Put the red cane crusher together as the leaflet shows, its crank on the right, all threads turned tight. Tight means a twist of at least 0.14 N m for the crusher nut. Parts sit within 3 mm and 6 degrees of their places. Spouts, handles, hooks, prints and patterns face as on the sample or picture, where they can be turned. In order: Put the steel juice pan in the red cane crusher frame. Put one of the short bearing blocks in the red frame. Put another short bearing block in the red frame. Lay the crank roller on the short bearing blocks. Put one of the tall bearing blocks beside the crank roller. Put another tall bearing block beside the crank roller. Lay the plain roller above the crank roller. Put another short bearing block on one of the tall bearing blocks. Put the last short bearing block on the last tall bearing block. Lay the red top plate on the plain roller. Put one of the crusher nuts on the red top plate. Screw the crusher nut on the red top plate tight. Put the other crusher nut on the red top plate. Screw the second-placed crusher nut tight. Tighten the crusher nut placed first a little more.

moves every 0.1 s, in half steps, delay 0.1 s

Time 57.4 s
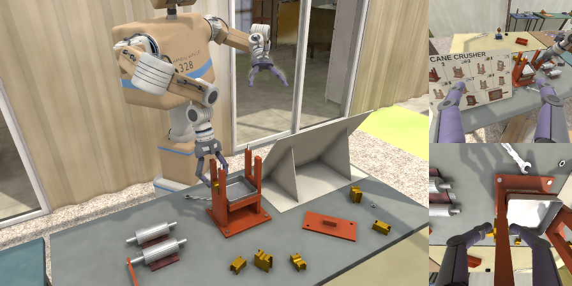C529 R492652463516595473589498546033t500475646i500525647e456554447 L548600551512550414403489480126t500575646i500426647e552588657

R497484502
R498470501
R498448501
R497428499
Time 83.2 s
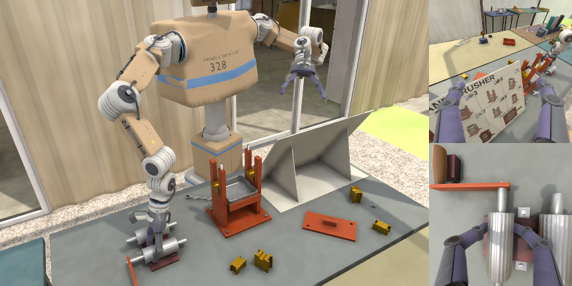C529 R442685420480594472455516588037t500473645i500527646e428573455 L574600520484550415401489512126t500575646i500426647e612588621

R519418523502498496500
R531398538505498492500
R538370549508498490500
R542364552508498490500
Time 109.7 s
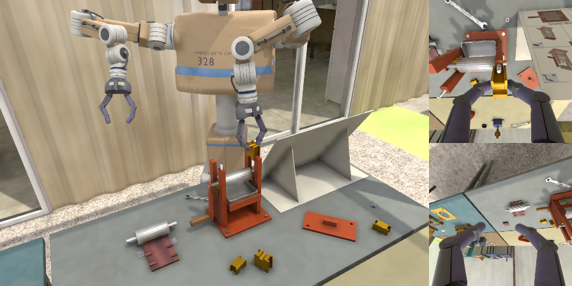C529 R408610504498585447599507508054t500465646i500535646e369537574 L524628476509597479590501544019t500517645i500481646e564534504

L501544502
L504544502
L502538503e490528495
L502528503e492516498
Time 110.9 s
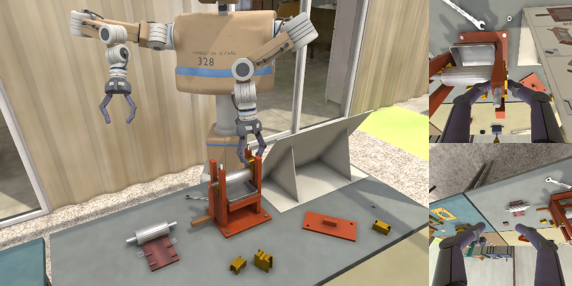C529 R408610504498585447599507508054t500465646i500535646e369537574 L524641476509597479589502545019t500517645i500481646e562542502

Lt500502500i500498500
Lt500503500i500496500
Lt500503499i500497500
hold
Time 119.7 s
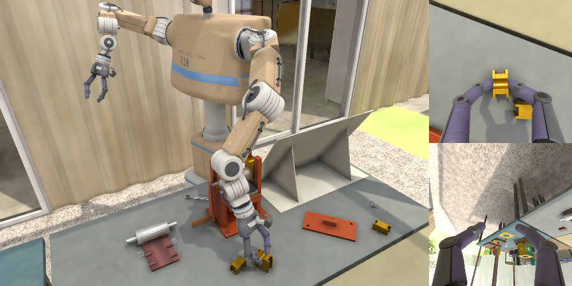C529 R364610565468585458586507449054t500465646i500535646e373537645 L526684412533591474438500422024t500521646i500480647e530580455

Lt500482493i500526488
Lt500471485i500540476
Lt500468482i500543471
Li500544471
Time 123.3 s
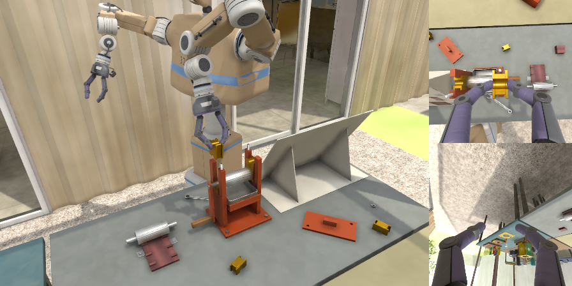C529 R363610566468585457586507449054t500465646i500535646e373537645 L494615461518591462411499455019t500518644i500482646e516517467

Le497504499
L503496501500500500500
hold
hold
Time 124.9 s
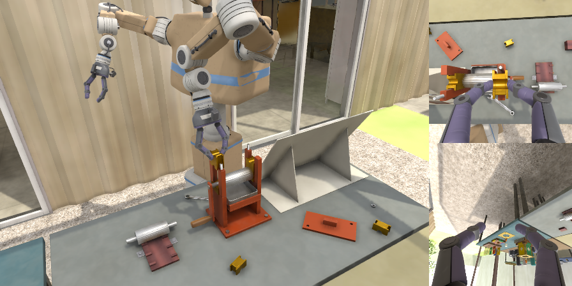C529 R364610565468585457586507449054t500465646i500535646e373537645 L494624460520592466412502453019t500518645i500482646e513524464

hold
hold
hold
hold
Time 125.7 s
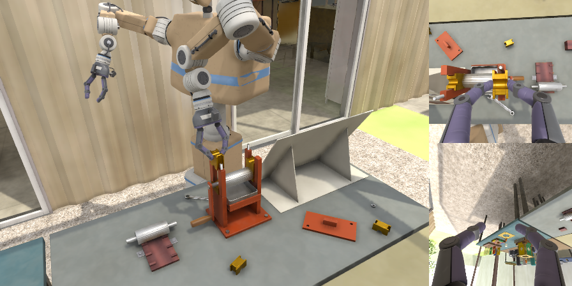C529 R364610566468585457586507449054t500465646i500535646e373537645 L494625460520592466411502453019t500518645i500482646e513524464

L503532501501500502500
L501542502502500503500e486530492
L501546502e486534492
L503546501502500503500e489538490
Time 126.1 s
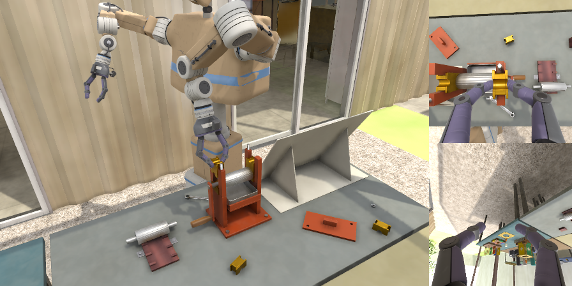C529 R364610565468585457586507449054t500465646i500535646e373537645 L494634460519593467412502453019t500518645i500482646e511530462

L502538503e490532492
L504528502
L502516503
L501506502
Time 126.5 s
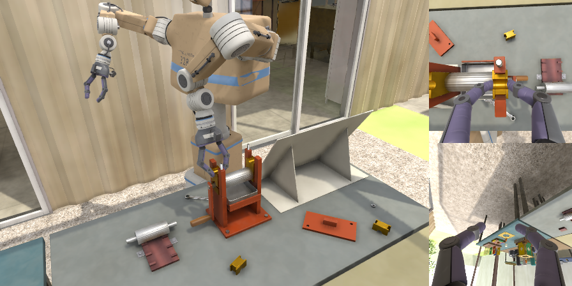C529 R364610565468585457586507449054t500465646i500535646e373537645 L494641460518593468412501453019t500518645i500482646e509536461

L501500502
hold
hold
L503500501t500484494i500526489
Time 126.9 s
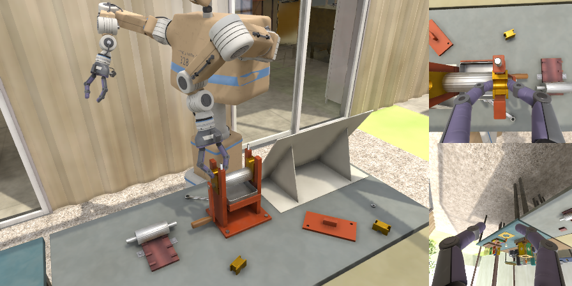C529 R364610566468585457586507449054t500465646i500535646e373537645 L494641460518593468411501453019t500518645i500482646e509536461

Lt500499500i500501500
Lt500502500i500498500
Lt500504500i500496500
hold
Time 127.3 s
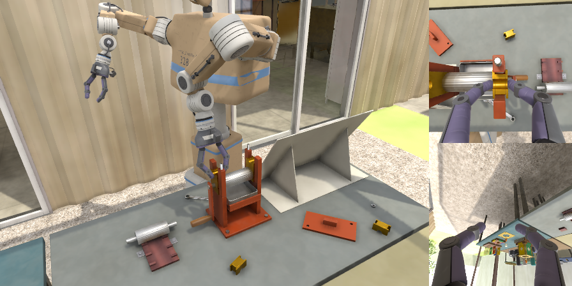C529 R363610566468585457586507449054t500465646i500535646e373537645 L494641460518593468411501453025t500521645i500479646e509536461

L503498501
Li500498500
Lt500502500i500498500
L503492501t500502501i500498500
L503482501t500502501
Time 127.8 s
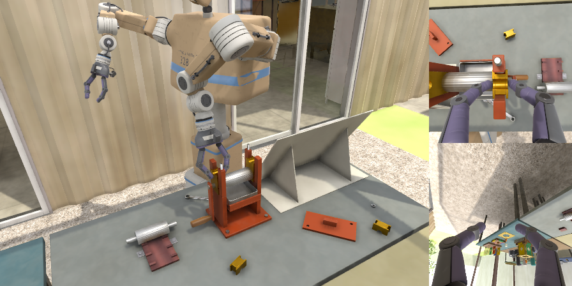C529 R364610566468585457586507449054t500465646i500535646e373537645 L494641460518593468412501453030t500524645i500477646e509536461

L502464499i500499500
L497444499500496504500
L489424497501488509500t500512500i500488500
L479410492500478514500t500513500i500486500
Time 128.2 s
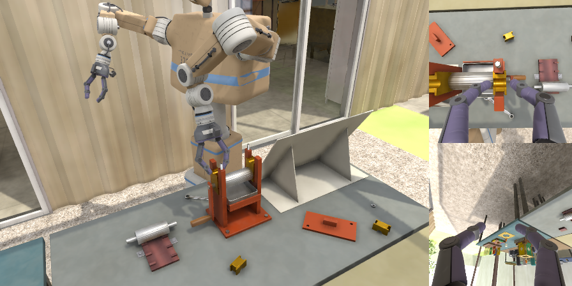C529 R363610566468585457586507449054t500465646i500535646e373537645 L493633460516594469412499452034t500526646i500475646e514528461

L466406488499466522500i500489500e541440517
L454412484500458526500
L446446482501454528500
L442492479502452529500t500501500
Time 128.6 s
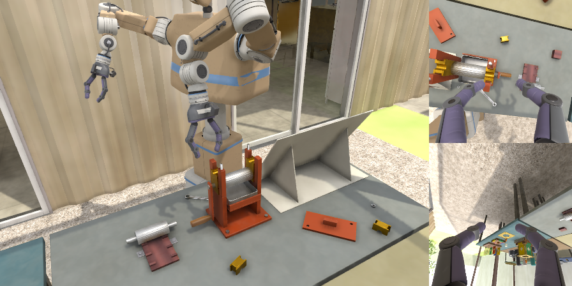C529 R364610566468585457586507449054t500465646i500535646e373537645 L484615457509595471428486432058t500538646i500463646e521519464

L441540481505452530500
L437576478505450530500
L435596479506450529500
L436600481506452529500e474596474
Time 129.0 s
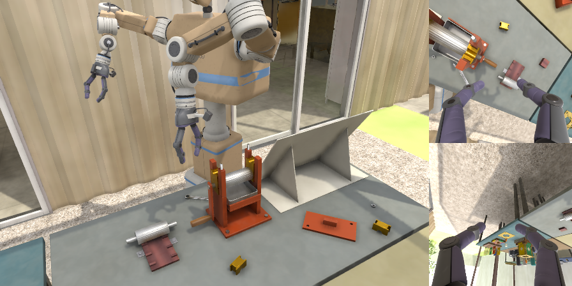C529 R363610565468585458586507449054t500465646i500535646e373537645 L471625453499597476461478411059t500538646i500463646e516531460

L435602479509452530500e476598480
L438602480511452529500
L438600480511452529500
L438602480513452528500
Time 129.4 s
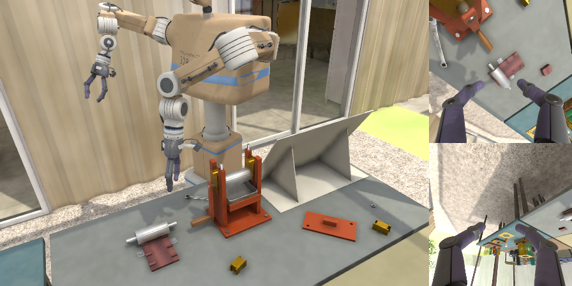C529 R364610566468585457586507449054t500465646i500535646e373537645 L456646449487597481499481402059t500538646i500463646e510550457

L438600480513454528500
L441596481514454526500
L450580484514462522500
L462562488511470517500
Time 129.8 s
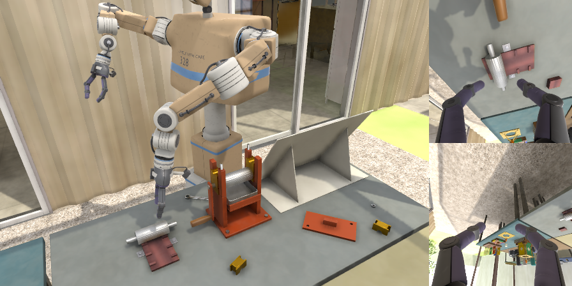C529 R363610566468585457586507449054t500465646i500535646e373537645 L443666444476596485534494406059t500538646i500463646e504569461

L477538493505482511500
L493516500
hold
hold
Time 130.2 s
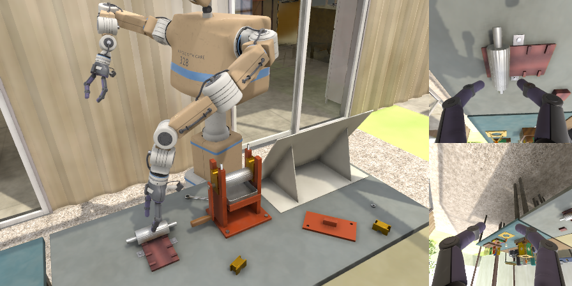C529 R363610566468585457586507449054t500465646i500535646e373537645 L438673443472595486544500410059t500538646i500463646e502574464

hold
L504518502t500497500i500504500
L506536501501498502500t500491499i500513498
L507548503t500496499i500506499
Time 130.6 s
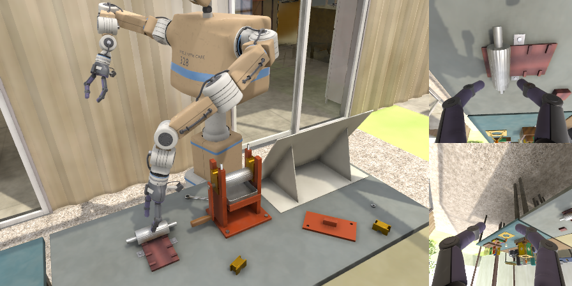C529 R364610566468585457586507449054t500465646i500535646e373537645 L438676443472595486544500410056t500537646i500465646e501577465

L504546502t500501500i500498500
L504536502i500494501
L504520502
L503508501
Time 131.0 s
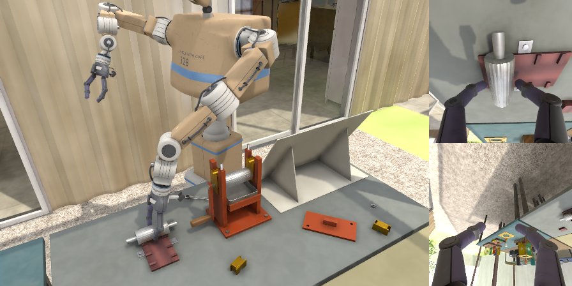C529 R363610566468585457586507449054t500465646i500535646e373537645 L438685443472595486545501411053t500535646i500466646e499584469

hold
hold
Lt500495500i500505500
hold
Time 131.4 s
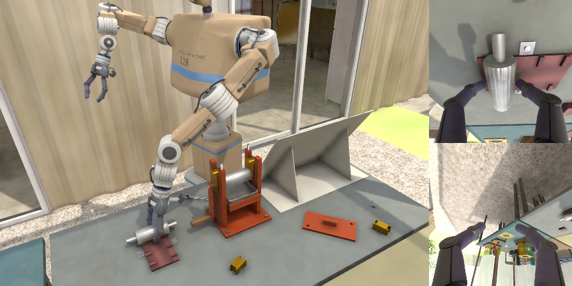C529 R363610566468585457586507449054t500465646i500535646e373537645 L438686443472595486545500411052t500535646i500466646e499584470

Lt500495500i500505500
Lt500495500i500505500
Lt500500501i500505500
Lt500501500i500501500
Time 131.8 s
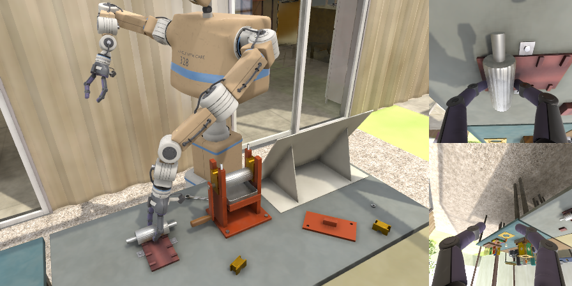C529 R363610566468585457586507449054t500465646i500535646e373537645 L438686443472595486545500411041t500530646i500472646e499584470

Lt500487496i500518495
Lt500473490i500535485
Lt500465484i500546475
Lt500466485
Lt500466485i500546475
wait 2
L506484501499502498500
L508470502498504497500
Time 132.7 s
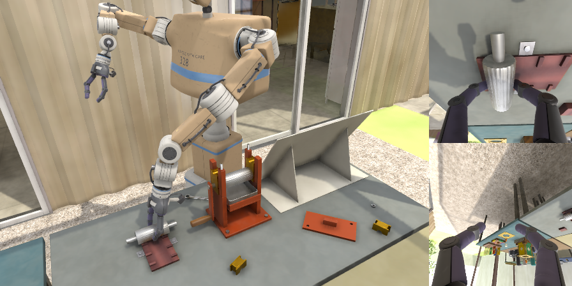C529 R363610566468585457586507449054t500465646i500535646e373537645 L438686443472595486545500411038t500528645i500473646e499584470

L515448505497516495500
L524426508495528492500e517432463
L541414512493544485500e521416461
L550400516492556484500e526406462
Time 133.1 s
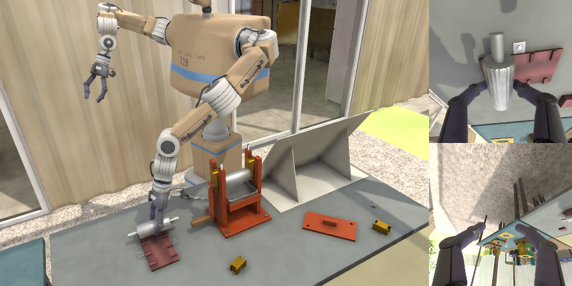C529 R363610565468585457586507449054t500465646i500535646e373537646 L442677445475596487531495405038t500527645i500473646e503572463

L556398517493564481500e533410470
L556400517493566481500i500548474e533420477
L556406517496566482500
L554404518497568483500
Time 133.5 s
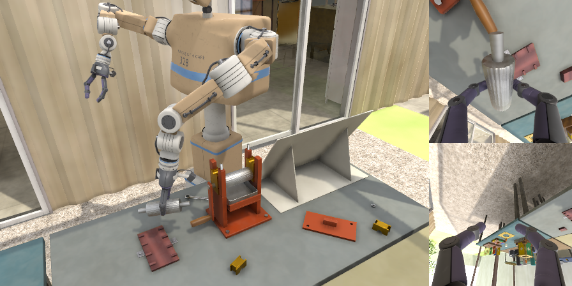C529 R364610565468585458586507449054t500465646i500535646e373538646 L453659448483598491486489402038t500527645i500472646e511555457

L555404520498570482500e531440493
L555406520499570484500e528446496
L557406519502568485500e529440501
L557406519502568485500e528442504
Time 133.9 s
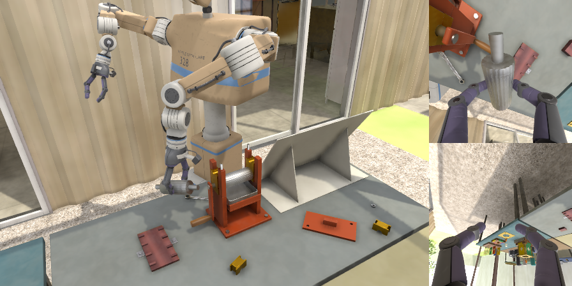C529 R364610565468585458586507449054t500465646i500535646e373537645 L464642452492600496440492420038t500527645i500472647e518543455

L557406519503568486500
L554406518506568487500
L555406520508570486500
L553408521509570487500e523440518
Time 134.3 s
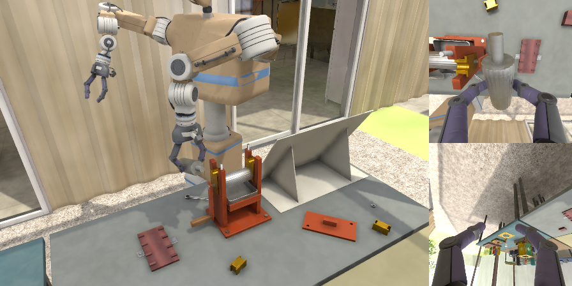C529 R364610565468585458586507449054t500465646i500535646e373537645 L476625455501600500410501457038t500527645i500472647e526532457

L555406520510568489500e524438523
L555408520511566488500e523442526
L555414520513568490500e520450525
L555422520515568490500e517446532
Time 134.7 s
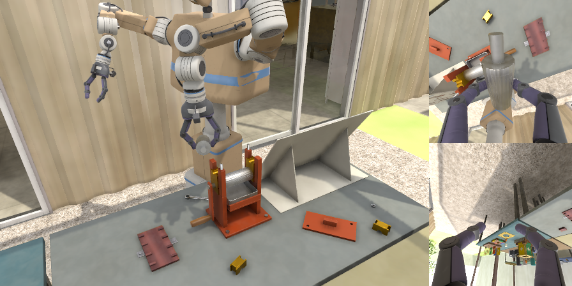C529 R364610565468585458586507449054t500465646i500535646e373537645 L487609459510599504401509505038t500527645i500472647e533520461

L552450519518568491500e511454529
L552486519518568491500e505476516
L549528519519566493500e499508494
L547556515519564493500e494532480
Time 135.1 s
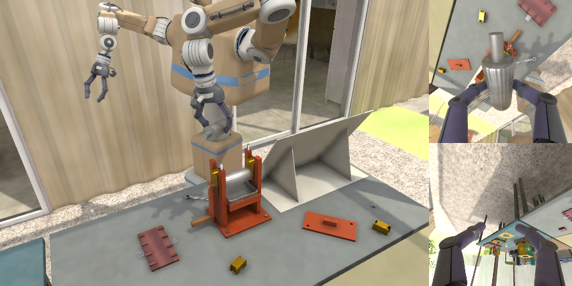C529 R364610565468585457586507449054t500465646i500535646e373537645 L498603463518598509415511552038t500527645i500472647e537516463

L546570516520562494500e488540477
L543568516520558497500t500468486i500548472e488536481
L533550515515544498500e484530486
L524532511512532497500t500467485i500547473e490528487
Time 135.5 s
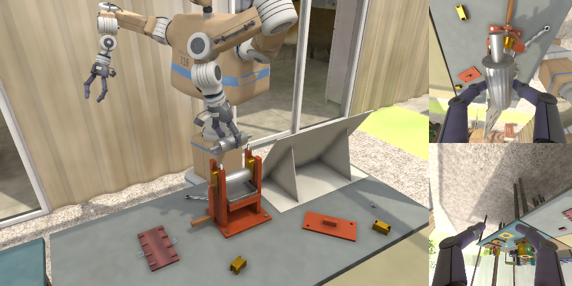C529 R364610565468585458586507449054t500465646i500535646e373537645 L508619465527596513446504584038t500527645i500472647e535524459

L511510507507516500500e491518494
L504496502503506501500e496504498
Le494498501
L499488503
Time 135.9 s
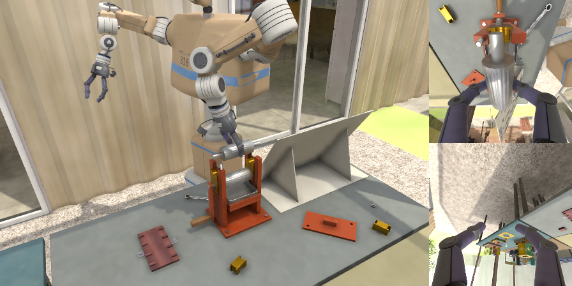C529 R364610565468585458586507449054t500465646i500535646e373537645 L510623466529595514455500589038t500527645i500472647e535527457

hold
L498494504
L495500503501500497500
L495512503501502497500
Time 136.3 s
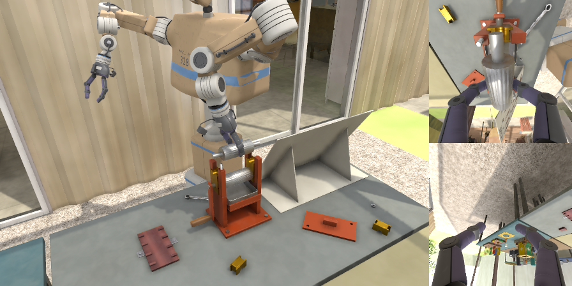C529 R364610565468585458586507449054t500465646i500535646e373537645 L510624466529595514455500589038t500527645i500472647e534527457

L497522502
L499526503
L499526503e489534490
L499520503e492532491
